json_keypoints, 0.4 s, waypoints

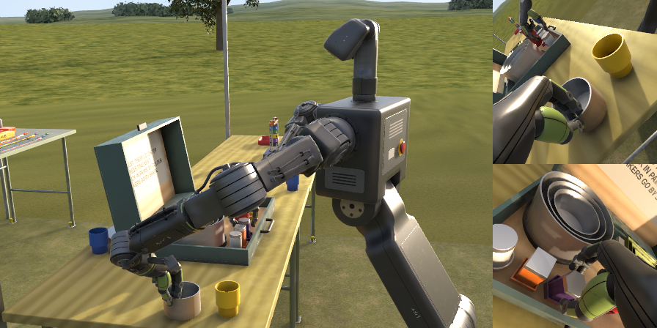R 423 -12 76, 0 0 -100, 94 33 0, 46, tips 15 16 124, 24 77 125, 6 78 126, -10 40 64, -22 39 58. L 321 475 57, 1 -12 -99, -10 99 -12, 0, tips 15 -40 124, 23 -54 125, 7 -53 125, -9 -40 61, -21 -40 55. Base. Camera -430 1301 668, 52 -82 -24, -85 -53 -2
{"right": {"points": [422.4, -11.8, 195.8, 391.6, -23.1, 75.7, 454.2, -1.2, 75.9], "thumb": [15.1, 16.2, 124.4], "index": [23.5, 77.3, 125.4], "middle": [6.2, 77.6, 125.5], "ring": [-9.9, 40.5, 64.3], "little": [-21.9, 39.5, 58.2]}, "left": {"points": [319.4, 489.7, 176.0, 320.1, 485.1, 55.6, 322.0, 465.3, 58.1], "thumb": [15.1, -39.7, 124.1], "index": [23.4, -53.5, 125.2], "middle": [6.8, -53.3, 125.2], "ring": [-9.4, -40.1, 60.9], "little": [-20.7, -40.0, 54.9]}, "base": [0.0, 0.0, 0.000]}

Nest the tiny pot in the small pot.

{"right": {"points": [423.1, -14.0, 220.7, 392.1, -25.1, 100.6, 455.0, -3.6, 100.8], "thumb": [14.5, 15.5, 124.5], "index": [23.5, 77.6, 125.4], "middle": [6.2, 77.1, 125.6], "ring": [-9.9, 40.5, 65.7], "little": [-20.7, 39.4, 59.5]}, "left": {"points": [318.4, 490.7, 180.3, 319.1, 485.5, 60.0, 321.1, 465.8, 62.5], "thumb": [16.3, -53.8, 119.1], "index": [22.0, -46.3, 122.3], "middle": [5.6, -47.3, 121.9], "ring": [-9.6, -41.0, 56.8], "little": [-21.0, -40.9, 52.0]}, "base": [0.0, -0.2, 0.000]}
